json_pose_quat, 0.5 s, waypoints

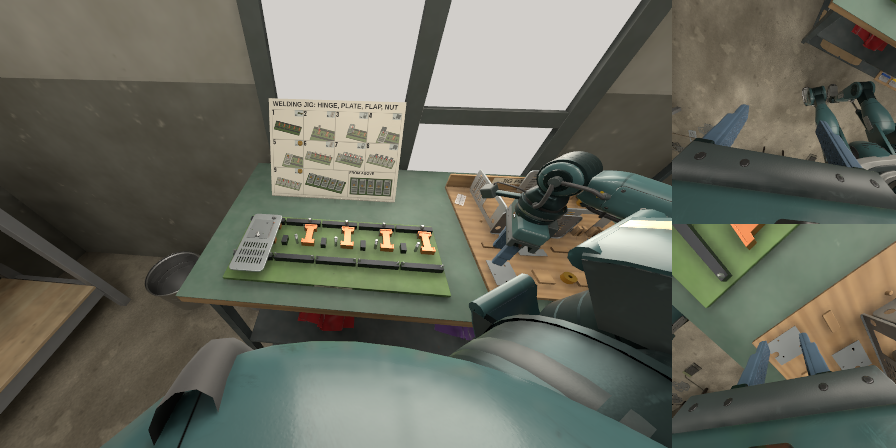R 225 -505 80, 1 -1 -100, 60 -80 1, 42. L 309 331 210, 0 0 -100, -35 -94 0, 94. Base. Head -25 46. Camera 102 -34 491, 63 -30 -72, -43 -90 0
{"right": {"position": [0.225, -0.505, 0.080], "rotation": [0.006, 0.948, 0.319, 0.004], "gripper": 0.042}, "left": {"position": [0.309, 0.331, 0.210], "rotation": [0.000, -0.985, 0.175, 0.002], "gripper": 0.094}, "base": [0.000, 0.000, 0.000], "head": [-0.439, 0.800]}

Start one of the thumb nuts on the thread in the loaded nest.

{"right": {"position": [0.118, -0.650, 0.061], "rotation": [0.007, 0.876, 0.483, -0.003]}}
